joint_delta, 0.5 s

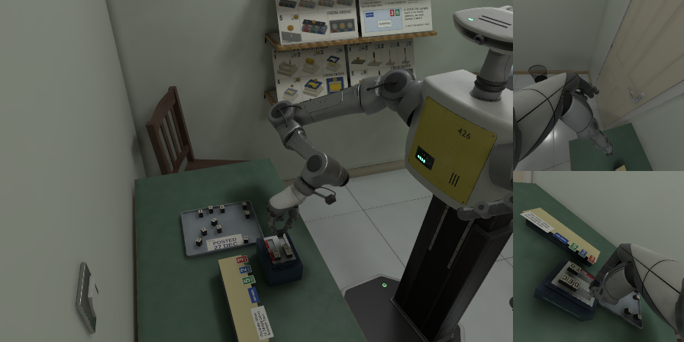R joints 47 49 -74 136 17 -98 97, 521 -139 130, 6 -1 -100, 99 -12 6, 4, tips 16 36 134, 17 64 135, 7 48 68, -11 47 60. L joints 16 126 15 113 -83 76 -45, 501 379 583, 68 -32 -66, -19 -94 27, 104, tips 9 10 133, 25 -112 135, 6 -113 135, -11 -113 131. Torso joints 764. Base. Camera 888 542 939, -31 -73 -61, -92 39 0

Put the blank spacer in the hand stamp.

R504467490490492479507496t501513496i502487495m500499500r500499500 L501499500500500500499500 B500500500
